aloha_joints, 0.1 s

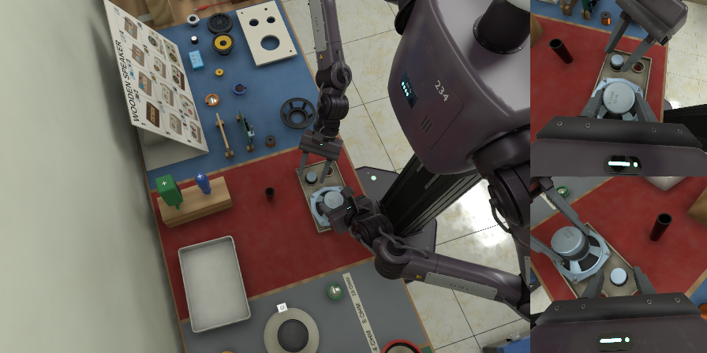R joints 34 61 -109 120 15 -26 -139, 281 -79 36, 40 52 -75, 79 -61 0, 53. L joints -22 35 -26 118 -47 -29 -171, 255 21 57, 13 -66 -74, -98 -19 0, 56. Torso joints 815. Base. Camera 513 323 1149, -9 -36 -93, -96 29 -3
[-0.382, 0.618, -0.462, 2.067, -0.816, -0.507, -2.981, 0.51, 0.602, 1.068, -1.895, 2.099, 0.262, -0.462, -2.420, 0.48, 0.815, 0.000, 0.000, 0.000]

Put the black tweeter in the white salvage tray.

[-0.379, 0.614, -0.466, 2.059, -0.818, -0.512, -2.979, 0.38, 0.598, 1.056, -1.894, 2.082, 0.263, -0.458, -2.418, 0.48, 0.814, 0.000, 0.000, 0.000]
